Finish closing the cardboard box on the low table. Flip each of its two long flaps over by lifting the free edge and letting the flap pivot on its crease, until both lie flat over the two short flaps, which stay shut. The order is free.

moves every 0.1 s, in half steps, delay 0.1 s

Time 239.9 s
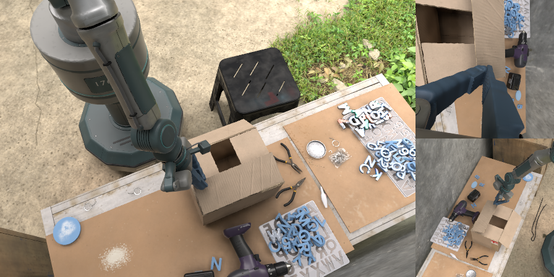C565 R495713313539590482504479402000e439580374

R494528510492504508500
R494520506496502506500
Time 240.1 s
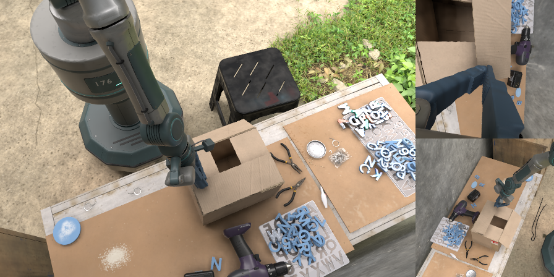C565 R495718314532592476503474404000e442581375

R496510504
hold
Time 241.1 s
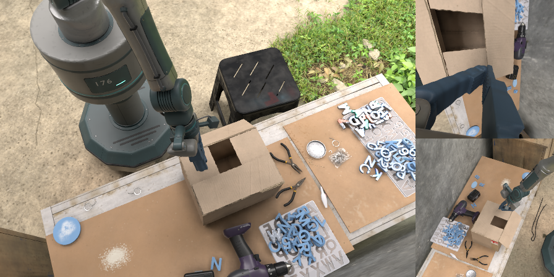C565 R494712328525588460496460408000e445574386

R497506612466510510500
R497512608464504510500
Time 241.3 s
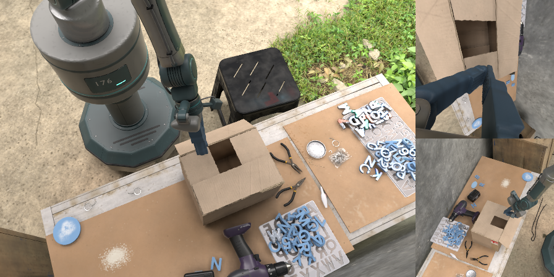C565 R495713339520584449494449414000e450572395

R499518604465498512500
R498526596464492510500
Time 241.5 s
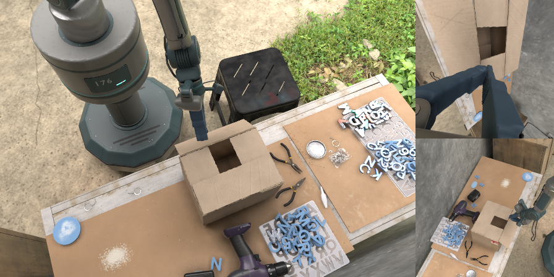C565 R494714350517577439495439421000e457573402

R500530588464490510500
R500538578464486508500
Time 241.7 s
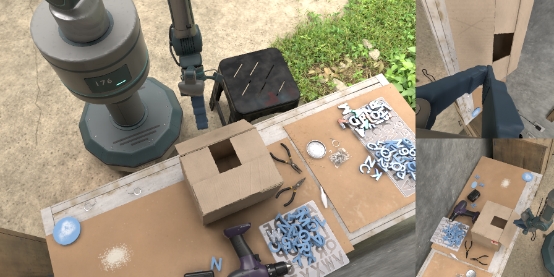C565 R494717360516569430500429430000e466577409

R501544568464486508500
R501554556466484506500
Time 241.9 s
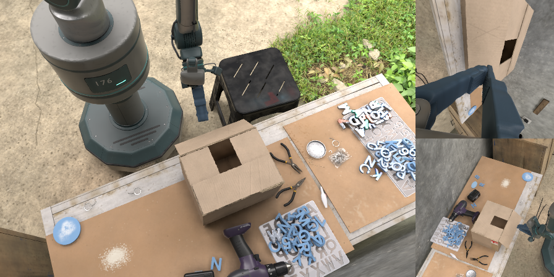C565 R494721368518560422505421439000e477585417

R502560544466486502500
R501566528468488499500
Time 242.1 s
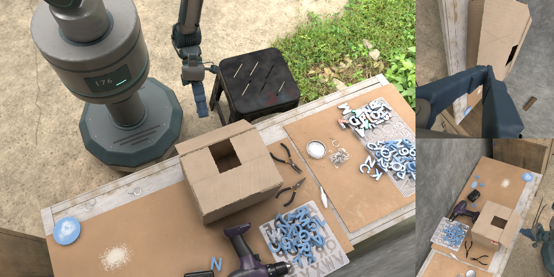C565 R495727373521551417510414450000e487596425

R501564516472492497500
R500548506482496497500
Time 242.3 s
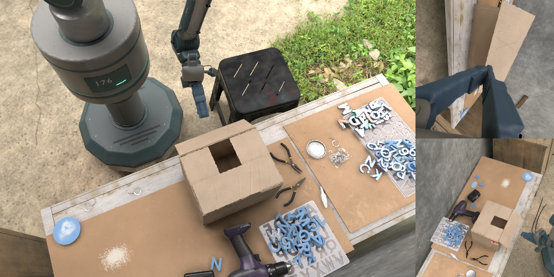C565 R495734376525541412511409460000e495611430

R498530500
R498512498
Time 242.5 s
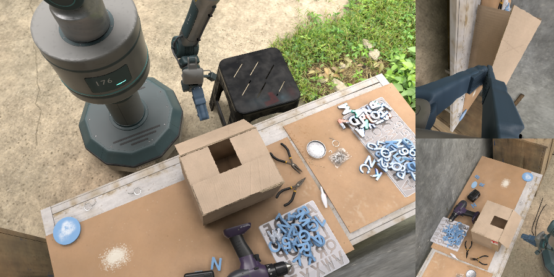C565 R495739376526536410510407466000e499622433

hold
R500498500
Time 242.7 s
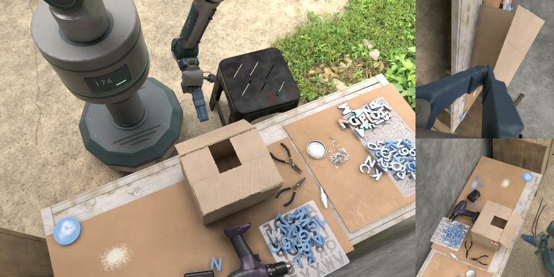C565 R495740376526536410510407466000e499625433

hold
hold
hold
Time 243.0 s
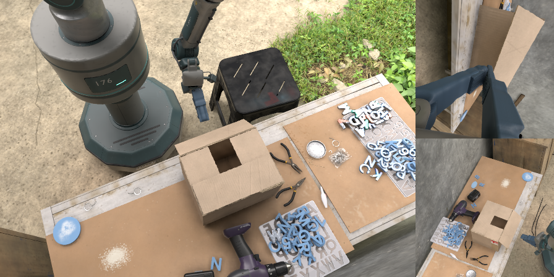C565 R495740376526536410510407466000e499625433

hold
R496498498
hold
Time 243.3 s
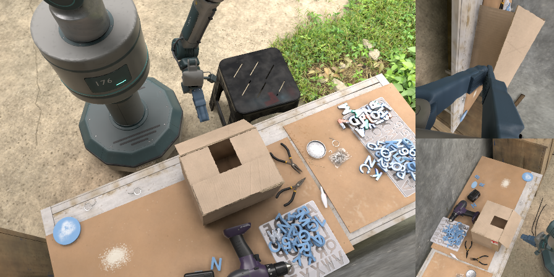C565 R495740376526536410510407465000e499625433

hold
R498496502
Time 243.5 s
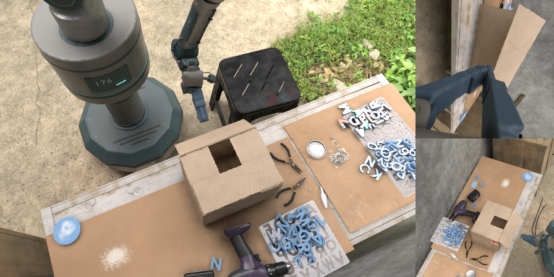C565 R495740375526536410510407465000e499625432

hold
R502500494500498500500
R507504480500494500500
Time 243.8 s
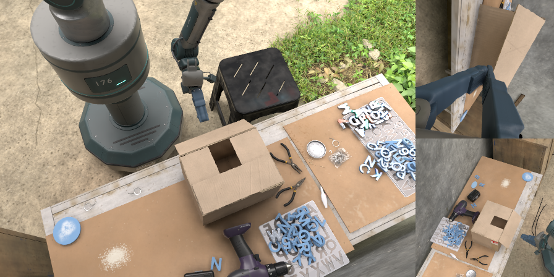C565 R495740376526536410510407465000e499625433

R516510461502490500500
R523518445502486500500
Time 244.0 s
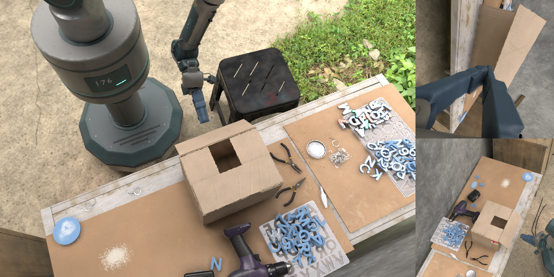C565 R495740375527536411511407465000e499625430

R525522439502488500500
R521522443
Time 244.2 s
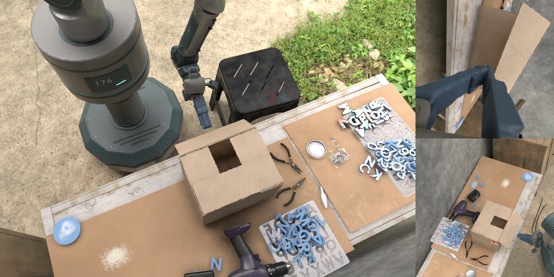C565 R499742368531537412513407465000e499626422

R516506461
R505484484500498500500
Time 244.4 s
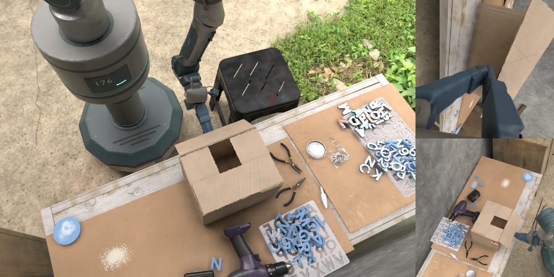C565 R501745362533537413513407465000e497628414

R498462502
R493452512
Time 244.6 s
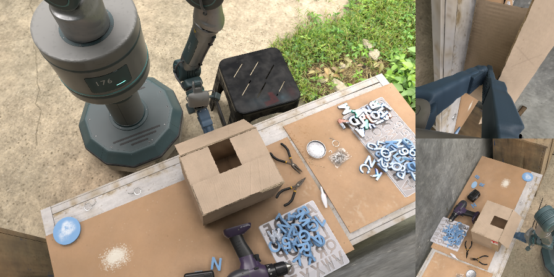C565 R502744360534537414514407465000e497627411

R491448516502500500500
R491444520506498502500
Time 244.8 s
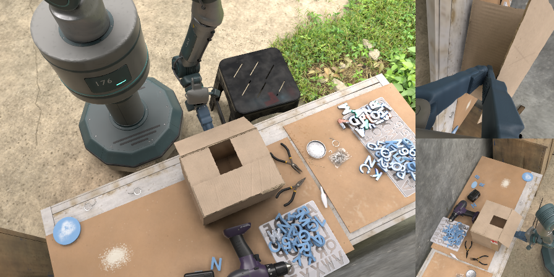C565 R501740361534538414514407465000e496623413

R491438520514498499500
R489434519524500499500
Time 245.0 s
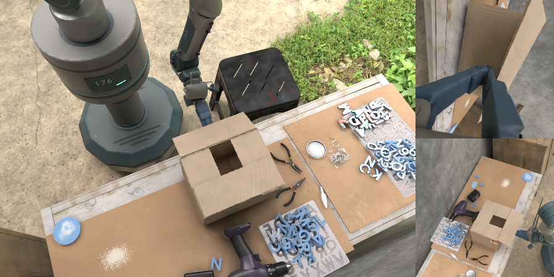C565 R501736362534538414514408464000e494616414

R490430510532504497500
R492426500534506492500
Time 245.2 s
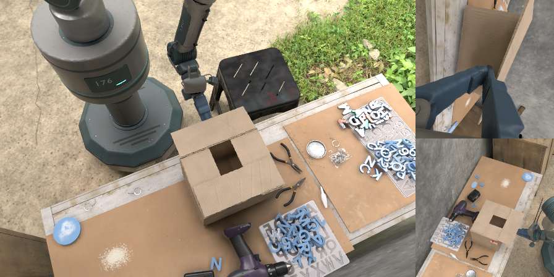C565 R500730365535543417515410459000e489605415

R497426488534508488500
R503430476533510486500
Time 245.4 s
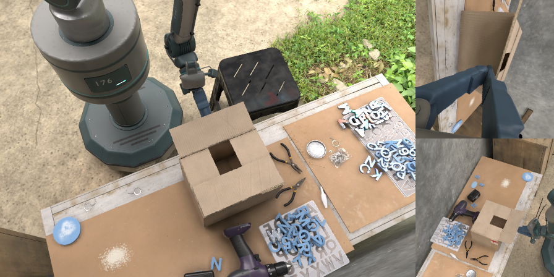C565 R499723365534552422513415448000e481591414

R512440463533510486500
R518452451535510488500
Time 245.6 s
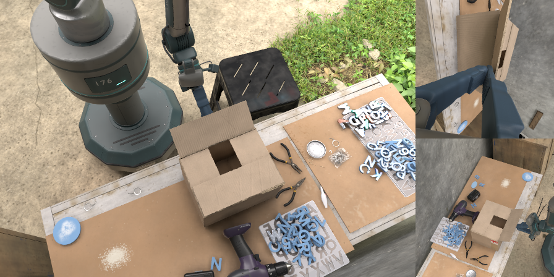C565 R499716364535560428507421439000e470580411

R523466443536508490500
R529480439534506492500
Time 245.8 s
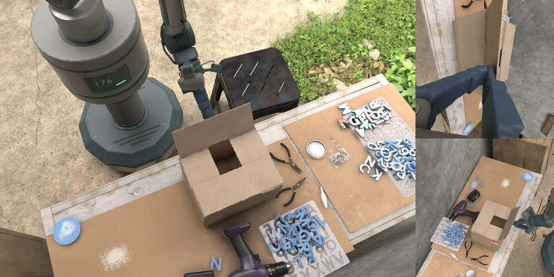C565 R501709358535568436500432427000e460572409

R531496436534502496500
R533508438534500500500
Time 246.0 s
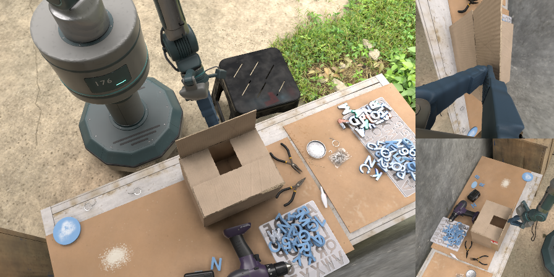C565 R505707352536575444497441419000e454569405

R531520442534496504500
R530534453534492508500
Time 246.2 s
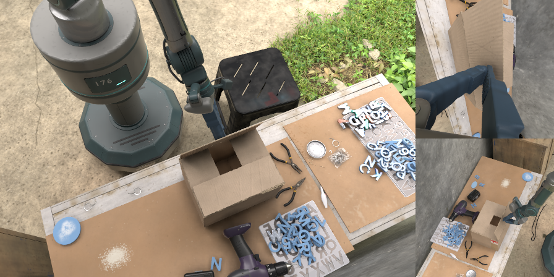C565 R508708345535581453497451413000e452570400

R522540461530492509500
R515540473520496507500
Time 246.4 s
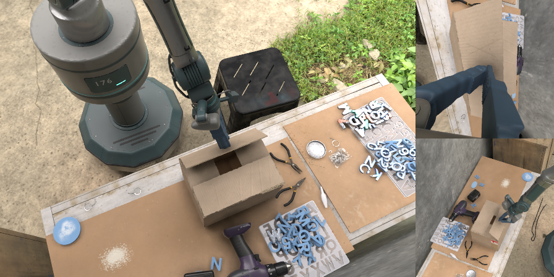C565 R512712340534587465500462407000e452573394

R509532486510498506500
R506524492
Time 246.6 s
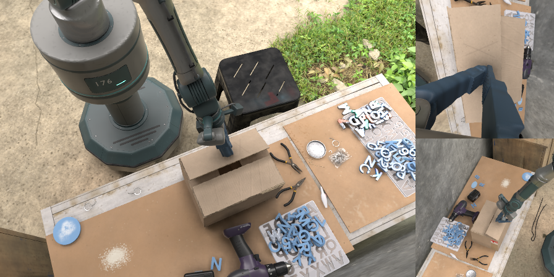C565 R513716337532591473503471404000e454578389

R502514496502500502500
R500506498
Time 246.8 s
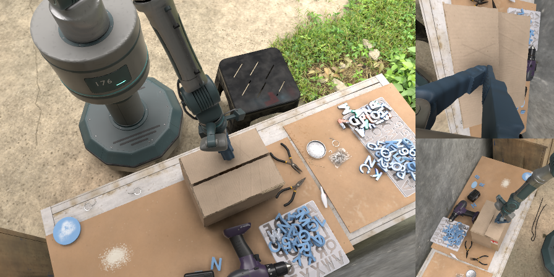C565 R514719336531592475504472404000e455580387

hold
hold
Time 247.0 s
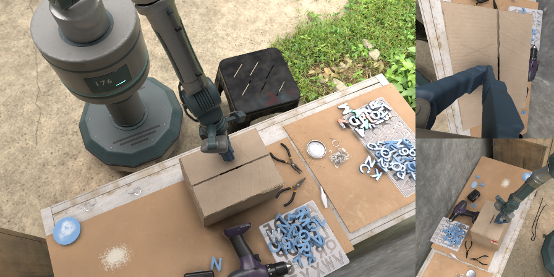C565 R514720335531592475504473404000e456581387

R498480502500500498500
R496458504500500498540
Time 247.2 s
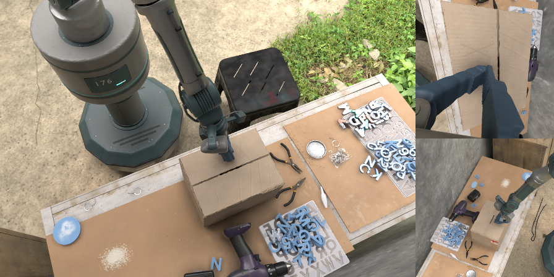C565 R514720335531592475504473404000e456581387

R488428509500500498540
R481408515502500498540
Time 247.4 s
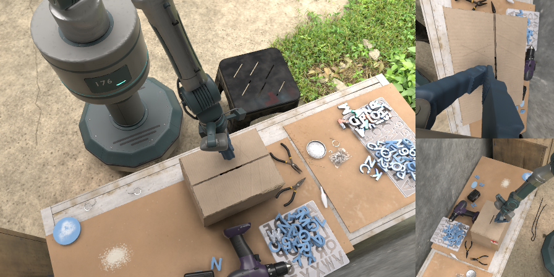C565 R514715336531592475503473404000e454579388

R475398519502500498540
R475404521502500500540
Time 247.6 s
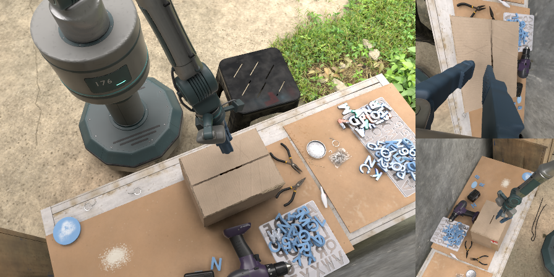C565 R513708337532592476503473404021e449573392

R479428517500500502540
R484452511500500502535
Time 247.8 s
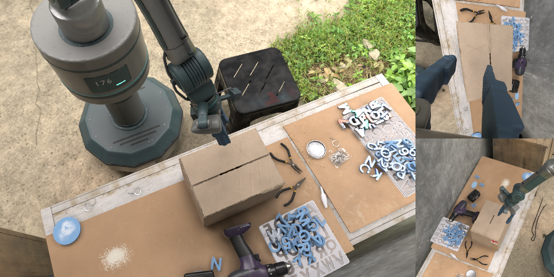C565 R510696339532592476503474404067e444567397

R490478506
hold
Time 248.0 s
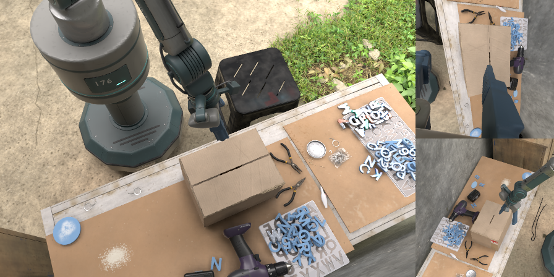C565 R508692340532592476503474404089e441564400

hold
hold
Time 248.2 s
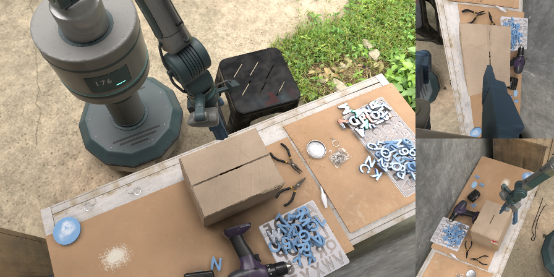C565 R508692340531592476503474403089e440563401

R498496500
hold
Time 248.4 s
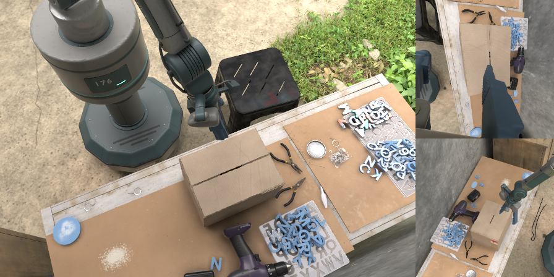C565 R508692340531592476504474403089e440563401

hold
hold
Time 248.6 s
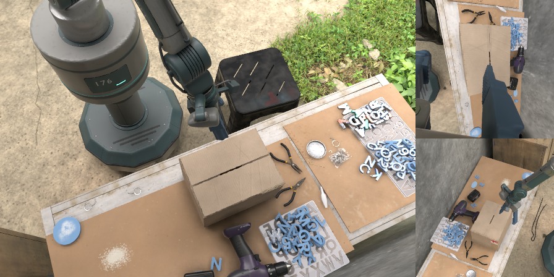C565 R508692340531592476504474403089e440563401

hold
hold
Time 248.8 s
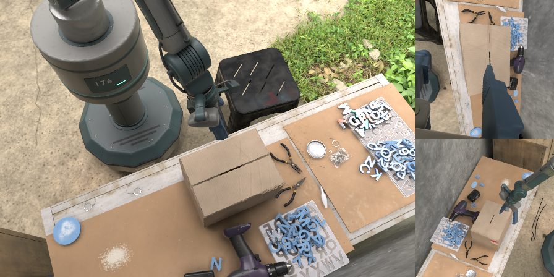C565 R508692340531592476504474403089e440563401

done
